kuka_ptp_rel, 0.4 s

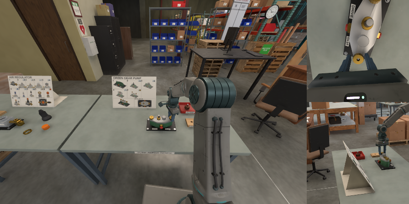R joints -5 29 6 98 -5 53 80, 571 82 87, 0 -2 -100, 92 39 -1, 41. Torso joints 484. Camera 10 159 650, 80 8 -60, 10 -99 0

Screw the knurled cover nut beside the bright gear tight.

PTP_REL {A1 6.57, A2 0.61, A3 8.84, A4 0.11, A5 -5.44, A6 0.34, A7 -37.98}
